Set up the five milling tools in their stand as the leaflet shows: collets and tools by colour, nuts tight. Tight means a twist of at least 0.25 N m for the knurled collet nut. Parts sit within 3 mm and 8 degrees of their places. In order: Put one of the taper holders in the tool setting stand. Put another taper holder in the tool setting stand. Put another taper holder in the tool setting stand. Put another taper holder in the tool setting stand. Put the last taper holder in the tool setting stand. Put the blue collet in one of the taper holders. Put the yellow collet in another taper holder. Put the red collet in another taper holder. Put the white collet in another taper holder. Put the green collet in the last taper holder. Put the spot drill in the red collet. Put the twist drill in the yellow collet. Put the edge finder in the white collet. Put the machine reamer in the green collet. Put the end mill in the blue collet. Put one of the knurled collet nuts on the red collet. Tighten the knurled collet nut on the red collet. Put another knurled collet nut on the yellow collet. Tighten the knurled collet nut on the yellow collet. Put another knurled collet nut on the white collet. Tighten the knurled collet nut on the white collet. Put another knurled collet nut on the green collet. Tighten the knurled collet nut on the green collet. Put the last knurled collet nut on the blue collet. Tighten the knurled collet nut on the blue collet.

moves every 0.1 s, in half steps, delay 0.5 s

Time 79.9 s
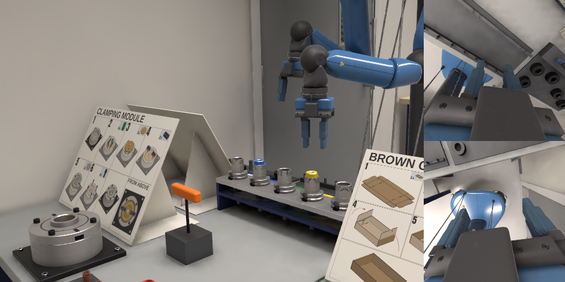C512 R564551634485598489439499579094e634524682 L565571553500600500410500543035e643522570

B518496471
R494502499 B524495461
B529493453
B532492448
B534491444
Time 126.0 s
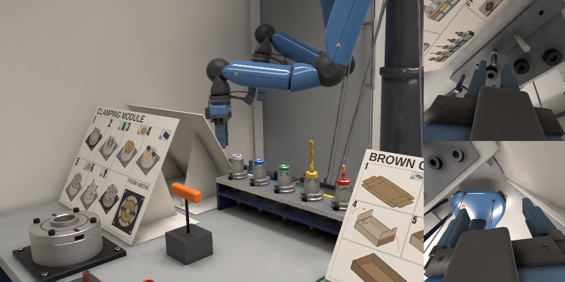C512 R536551670482598496476499597094e619524686 L504578597500600500521500598028e582522581

L500552500
L501534502501500502472
L500516500
L500504500
hold
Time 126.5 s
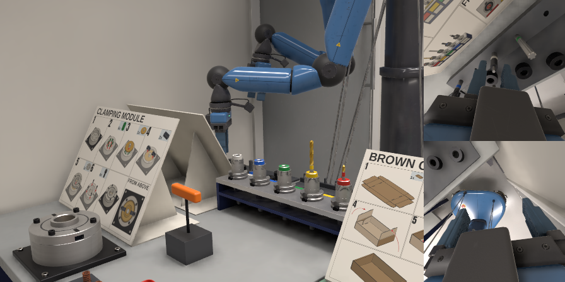C512 R536551670482598496476499597094e619524686 L503587597500600500521500598028e581521581

hold
hold
L500496500
L500480500
L500462497
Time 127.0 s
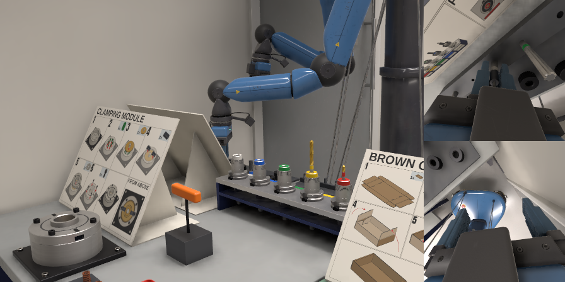C512 R536551670482598496476499597094e619524686 L503594597500600501521499598013e581521581

L502444489499496498500
L504434472499492498500
L506430445500484500500
L508430421500478500500
L511436404498474501500
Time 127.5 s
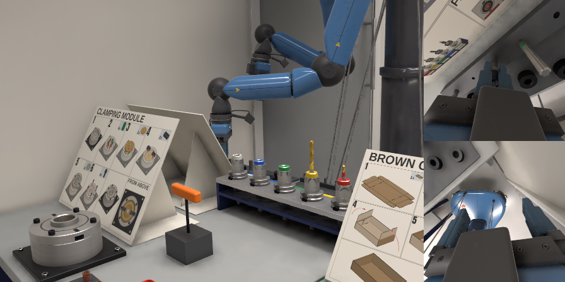C512 R536551670482598496476499597094e619524686 L503590597499600501521499598013e582521581

L513444398498474501500
L512448393498474501500
L512450393498474501500
L515454394498472501500
L515456394501470502500
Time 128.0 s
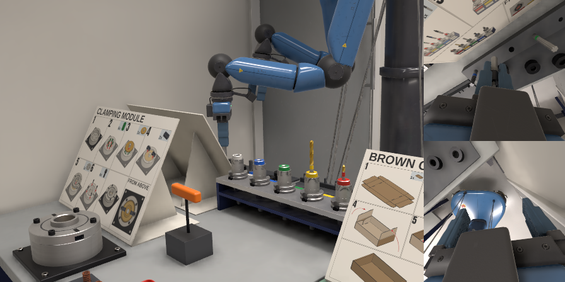C512 R536551670482598496476499597094e619524686 L505571580499600500504500600013e585523577

L514468399501472502500
L516482408500474500500
L514496432498482497500
L509502458498490497500
L506502481499494498500
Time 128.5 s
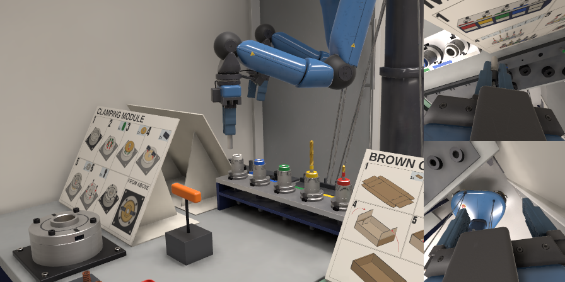C512 R536551671482598496476499597094e619524686 L510557548497600501475498597013e585522570

hold
hold
hold
hold
L499510498500500497500
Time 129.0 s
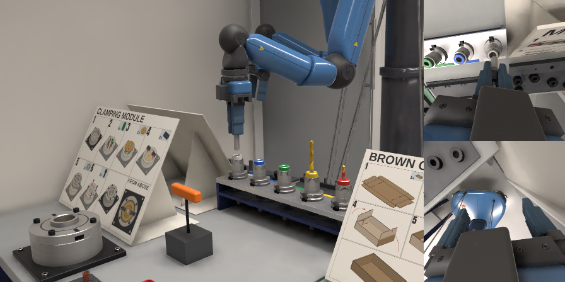C512 R536551670482598496476499597094e619524686 L512556535498600500463499593013e583522565

L498520497
L496524498
L500526500
L501532502
L500536500
L500530500
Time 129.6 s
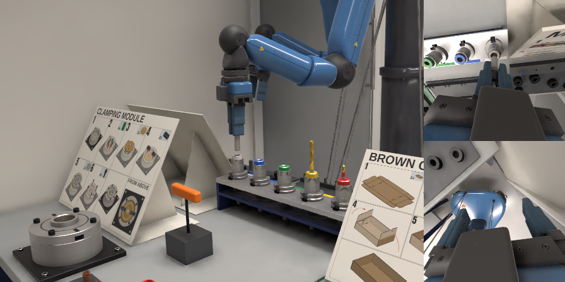C512 R536551670482598496476499597094e619524686 L512558535499600500463500593013e583521565

L500520500500500500514
L500508500
hold
hold
hold
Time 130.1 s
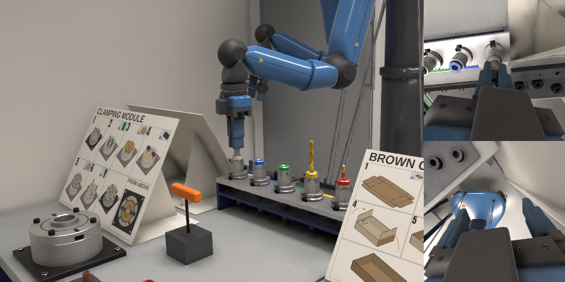C512 R536551670482598496476499597094e619524686 L512567535500600500463500593013e585522566

hold
L516494505
L534488515500502500497
L539486528500506500500
L537484542499510498500
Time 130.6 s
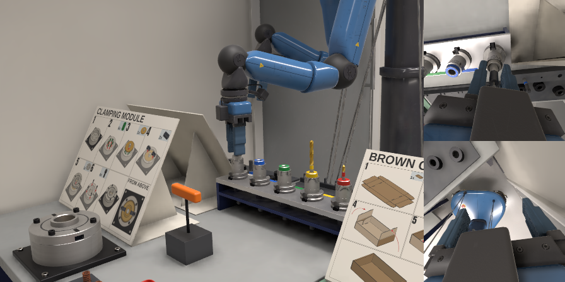C512 R536551670482598496476499597094e619524686 L512568535500600500463500593027e585522566

L523488568499522496500
L506496591499532496500
L486504601500536497500
L469508606502534499500
L457510602502528499500
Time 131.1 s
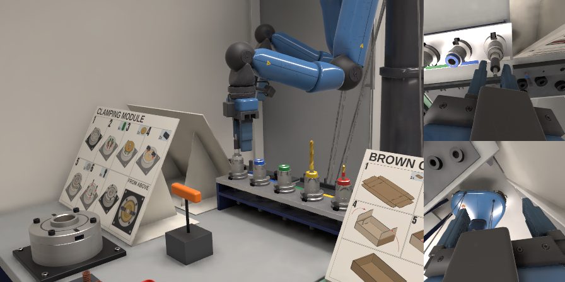C512 R536551670482598496476499597094e619524686 L519566539500600500466500594024e592524570

L449512601502524499500
L446514601503524500500
L447512600502524503500
L449512601502522503500
L450512600501522502500
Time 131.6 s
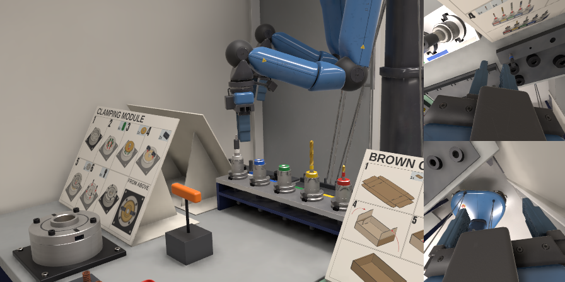C512 R536551671482598496476499597094e619524686 L516566565502600499495502600024e592524574

L453510590501518502500
L459508576504514502500
L469506556504512502500
L479504536501508502500
L490502517
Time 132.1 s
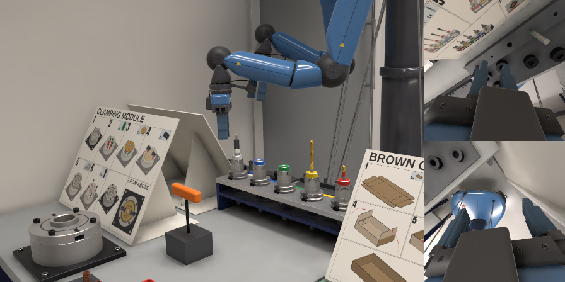C512 R536551670482598496476499597094e619524686 L502570593501600499517501598024e578520581

hold
L500498500
hold
L500502500
L500514500
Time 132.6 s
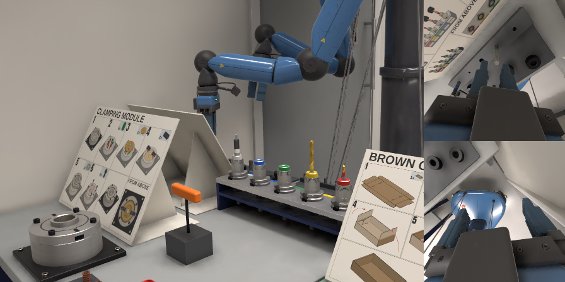C512 R536551671482598496476499597094e619524686 L494572609500600500529500596024e570517587

L501530502
L503550500
L502564499
L500568500
L500562500
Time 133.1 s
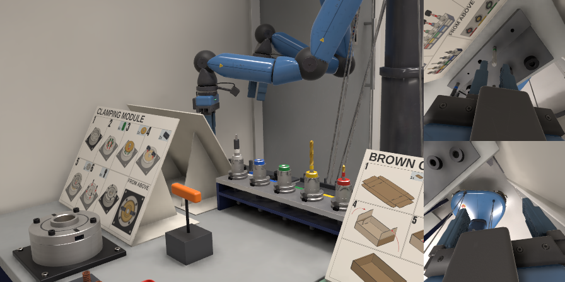C512 R536551670482598496476499597094e619524686 L494573609500600500528500596024e570517587

L500546500
L500528500501500502476
L500514500
hold
hold
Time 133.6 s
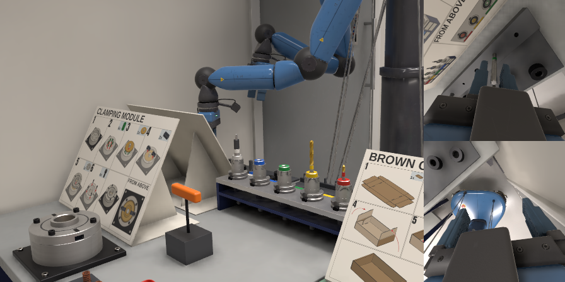C512 R536551670482598496476499597094e619524686 L494590609500600500528500596024e569516587

hold
L500498500
L500494500
L500478500
L500460497
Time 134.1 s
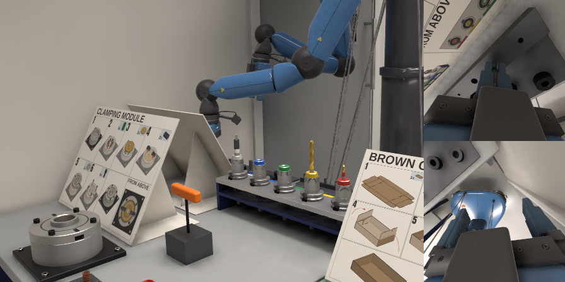C512 R536551670482598496476499597094e619524686 L494594609500600500528500596009e568516587

L507454480499494498500
L512458456498486497500
L520458427499478496500
L533456405498470494500
L543458395499466496500
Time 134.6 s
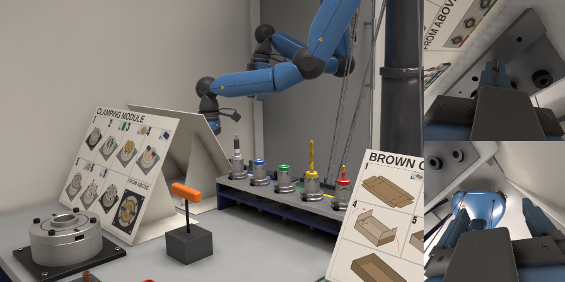C512 R536551670482598496476499597094e619524686 L494589609500600501529500596009e570516587

L549458393498468497500
L551460392497468500500
L549464393497468502500
L549468388496468505500
L549468388496468505500
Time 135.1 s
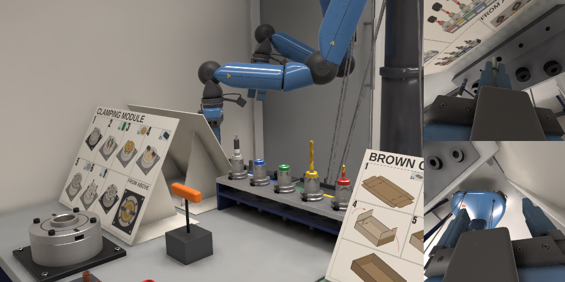C512 R536551670482598496476499597094e619524686 L501577588503600500506500600009e579521579

L550468387495466504500
L551466389496464501500
L553466390496464501500
L553466390497464502500
L551468389500466503500
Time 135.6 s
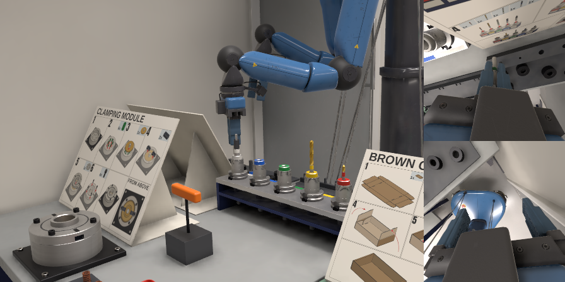C512 R536551671482598496476499597094e619524686 L515567558499600499475501597009e592524573

L547472387501470504500
L541482392500474503500
L535494404500476500500
L523500428500482497500
L515502454500488497500
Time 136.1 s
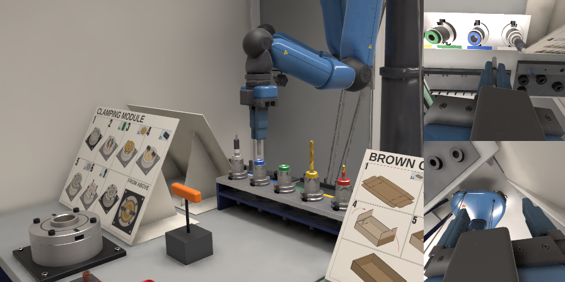C512 R536551671482598496476499597094e619524686 L529558528497600497444501583009e596524568

L508502477499494498500
L502500493
hold
hold
L499510498503500498500
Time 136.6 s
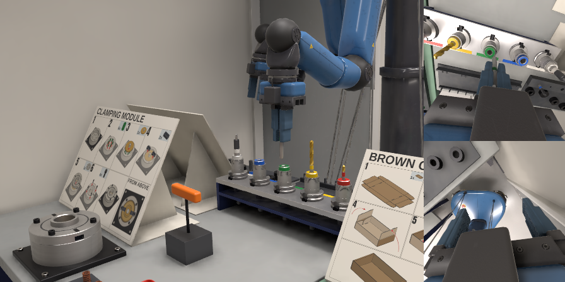C512 R536551670482598496476499597094e619524686 L538556505498600498429499571009e592523560

L497520500505500496500
L497526500503500498500
L500528500
L501532502
L500534500
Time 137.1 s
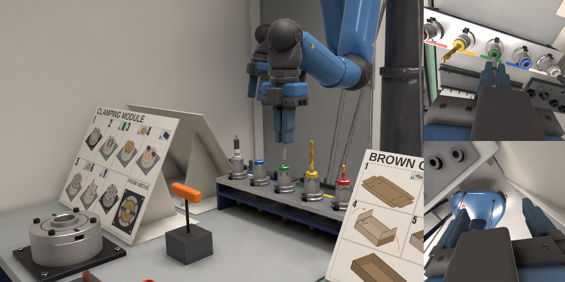C512 R536551671482598496476499597094e619524686 L538557504499600499429500570009e592523559

L500528500
L500520500500500500514
L500510500
hold
hold
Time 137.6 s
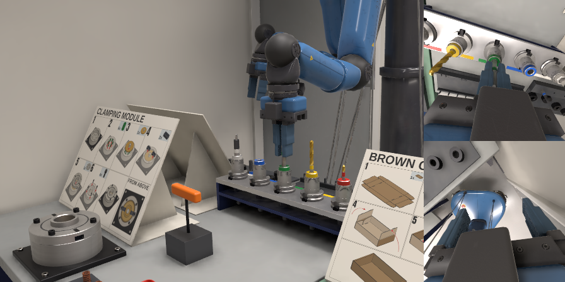C512 R536551670482598496476499597094e619524686 L538566504500600500429500570009e592523560

hold
hold
hold
hold
L512494513
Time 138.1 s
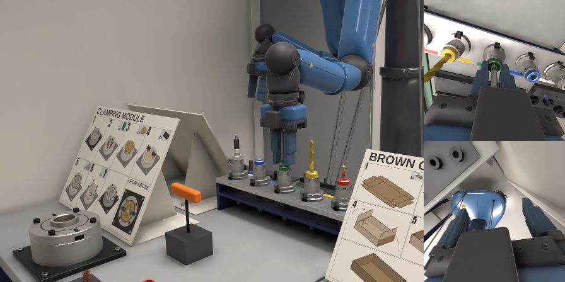C512 R536551670482598496476499597094e619524686 L538568504500600500429500570023e593523560

L526488528500500500503
L528486544499504498500
L523490560499512498500
L509500581499522498500
L495510599500532497500
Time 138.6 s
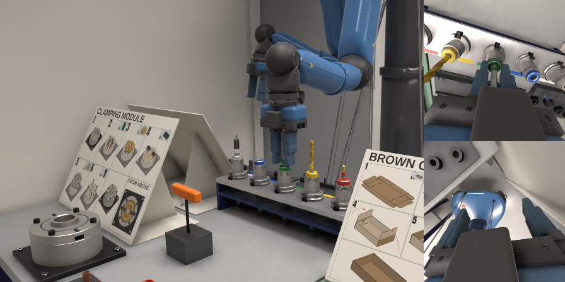C512 R536551670482598496476499597094e619524686 L539568505500600500429500570023e594523561

L479518606500536497500
L467524605502536499500
L458528604503536500500
L455528604504536502500
L457528605504538502500
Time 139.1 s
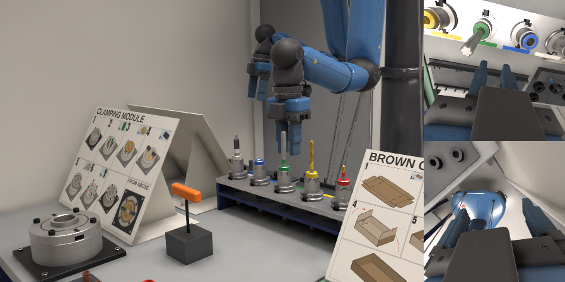C512 R536551671482598496476499597094e619524686 L542567524501600499441502581026e604525573

L457528602501538502500
L460526593501534502500
L466522581501528502500
L473516560502522503500
L482510539504514502500
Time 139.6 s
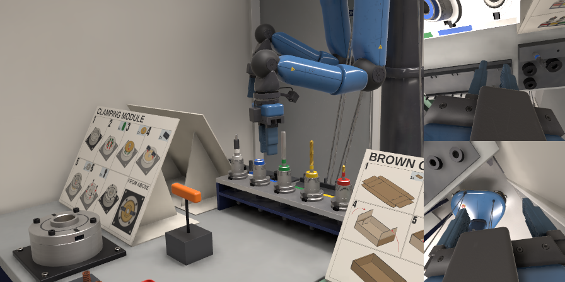C512 R536551670482598496476499597094e619524686 L532574554501600499473501596026e607525576

L490504517503506500500
hold
hold
L500516500
L501534502
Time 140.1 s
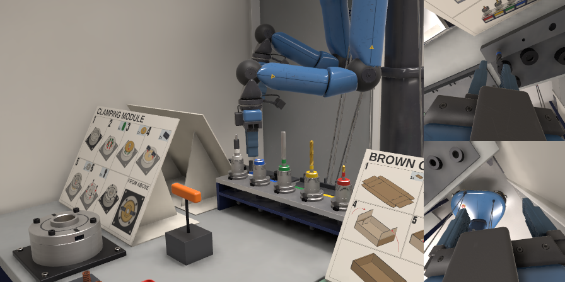C512 R536551671482598496476499597094e619524686 L524580573500600500497500600026e604525576

L501548502
L500554500
L500546500
L500530500500500500474
L500514500
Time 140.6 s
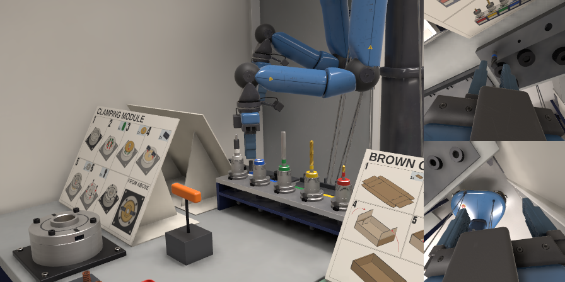C512 R536551670482598496476499597094e619524686 L523583574500600500497500600026e603525576

L500504500
hold
hold
hold
L500496500
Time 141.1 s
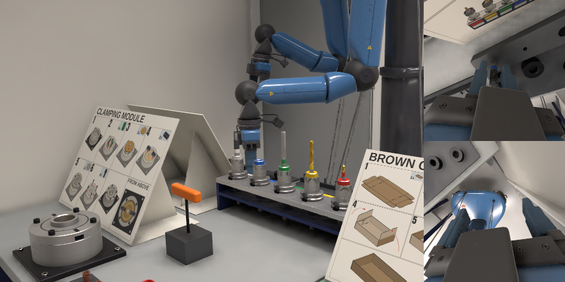C512 R536551670482598496476499597094e619524686 L524594574500600500497500600026e603525576

L500478500
L500458497
L499440486498496501500
L500428467498490501500
L503422440500482500500
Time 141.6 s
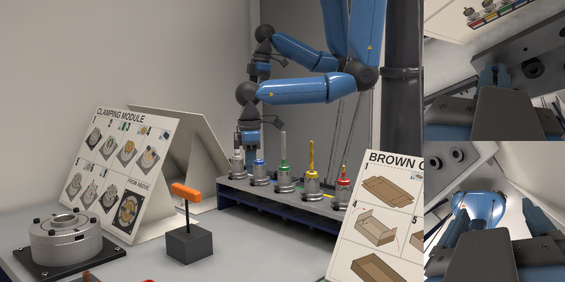C512 R536551670482598496476499597094e619524686 L523594574500600500497500600011e603525576

L502422416498474501500
L501428402498472501500
L501434394498472501500
L503440390497470502500
L503444388497468502500
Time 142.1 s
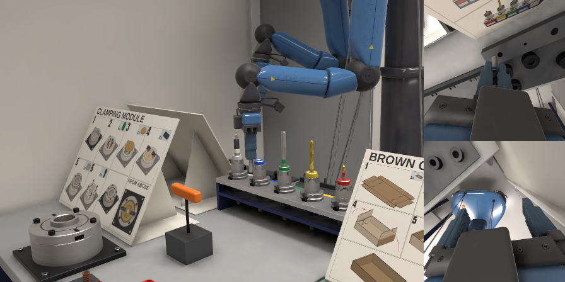C512 R536551671482598496476499597094e619524686 L524577566499600500490500599011e603525575

L504458392497468502500
L505474404497470502500
L505490426500476500500
L504500452503484498500
L502502476502492499500
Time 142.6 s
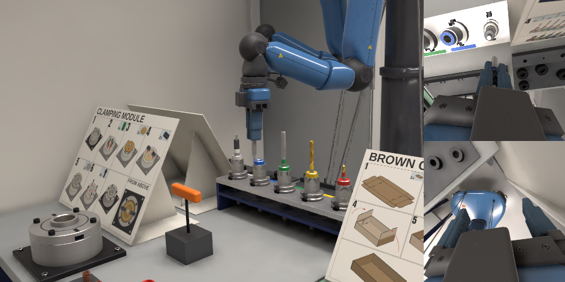C512 R536551670482598496476499597094e619524686 L524559537497600498462500593011e595524570

hold
hold
hold
hold
L498512501502500496500
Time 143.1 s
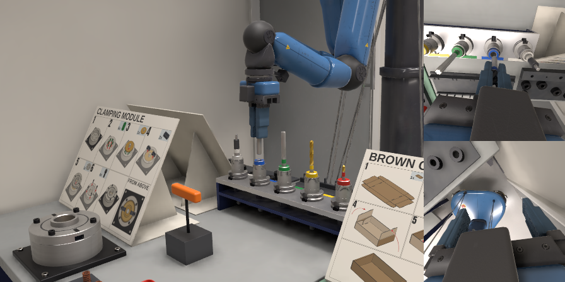C512 R536551670482598496476499597094e619524686 L525556520497600499445499584011e590523563

L497522500502500493500
L497524500502500496500
L500526500
L500532500
L500536500
